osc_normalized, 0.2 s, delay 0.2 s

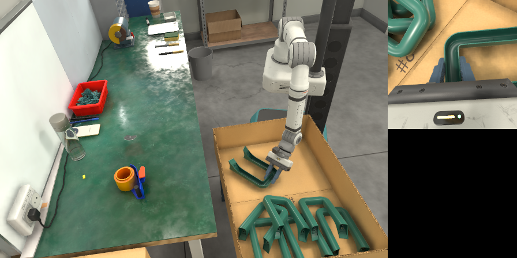R 80 612 43, 34 60 -73, 87 -49 0, 28. Camera 92 1468 1143, 27 -69 -67, -96 -27 -11

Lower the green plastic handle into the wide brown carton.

[0.000, 0.002, -0.030, 0.000, 0.000, 0.000, 0.59]
